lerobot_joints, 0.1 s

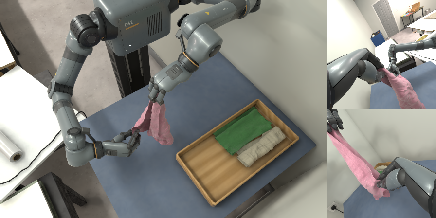R joints 0 41 17 108 115 -83 15, 460 -248 1067, -38 87 -32, 91 41 2, 0, tips 16 41 125, 24 51 125, 6 51 126, -13 48 121. L joints 98 45 -61 101 118 -53 -3, 478 -151 1276, -11 -24 -96, -14 96 -23, 0, tips 15 -45 121, 24 -53 124, 6 -56 124, -13 -51 121. Torso joints 715. Base. Camera 863 -362 1938, -43 26 -87, 54 84 -1
{"right_j1.pos": -0.2, "right_j2.pos": 41.2, "right_j3.pos": 16.7, "right_j4.pos": 107.6, "right_j5.pos": 115.2, "right_j6.pos": -83.3, "right_j7.pos": 14.5, "right_grip.pos": 0, "right_thumb_x.pos": 16.4, "right_thumb_y.pos": 40.9, "right_thumb_z.pos": 124.5, "right_index_x.pos": 23.8, "right_index_y.pos": 51.3, "right_index_z.pos": 125.2, "right_middle_x.pos": 5.6, "right_middle_y.pos": 50.6, "right_middle_z.pos": 125.6, "right_ring_x.pos": -12.6, "right_ring_y.pos": 47.9, "right_ring_z.pos": 121.2, "left_j1.pos": 97.8, "left_j2.pos": 45.1, "left_j3.pos": -61.3, "left_j4.pos": 100.6, "left_j5.pos": 118.2, "left_j6.pos": -53.4, "left_j7.pos": -2.7, "left_grip.pos": 0, "left_thumb_x.pos": 14.6, "left_thumb_y.pos": -44.8, "left_thumb_z.pos": 121.3, "left_index_x.pos": 24.1, "left_index_y.pos": -53.4, "left_index_z.pos": 124.2, "left_middle_x.pos": 5.6, "left_middle_y.pos": -56.4, "left_middle_z.pos": 124.0, "left_ring_x.pos": -12.9, "left_ring_y.pos": -50.5, "left_ring_z.pos": 121.2, "t1.pos": 714.7, "forward.pos": 0.0, "left.pos": 0.0, "turn_left.pos": 0.0}

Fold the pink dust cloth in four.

{"right_j1.pos": -1.0, "right_j2.pos": 41.9, "right_j3.pos": 18.1, "right_j4.pos": 108.6, "right_j5.pos": 112.9, "right_j6.pos": -81.1, "right_j7.pos": 14.7, "right_grip.pos": 0, "right_thumb_x.pos": 20.7, "right_thumb_y.pos": 70.7, "right_thumb_z.pos": 111.1, "right_index_x.pos": 22.0, "right_index_y.pos": 34.0, "right_index_z.pos": 117.7, "right_middle_x.pos": 5.6, "right_middle_y.pos": 41.0, "right_middle_z.pos": 120.8, "right_ring_x.pos": -13.1, "right_ring_y.pos": 48.5, "right_ring_z.pos": 121.2, "left_j1.pos": 99.9, "left_j2.pos": 47.6, "left_j3.pos": -65.7, "left_j4.pos": 105.0, "left_j5.pos": 111.3, "left_j6.pos": -46.8, "left_j7.pos": 8.8, "left_grip.pos": 0, "left_thumb_x.pos": 19.4, "left_thumb_y.pos": -63.4, "left_thumb_z.pos": 112.5, "left_index_x.pos": 23.2, "left_index_y.pos": -40.6, "left_index_z.pos": 118.3, "left_middle_x.pos": 5.6, "left_middle_y.pos": -50.4, "left_middle_z.pos": 121.4, "left_ring_x.pos": -13.0, "left_ring_y.pos": -50.8, "left_ring_z.pos": 121.2, "t1.pos": 714.8, "forward.pos": -0.2, "left.pos": 0.0, "turn_left.pos": 0.0}
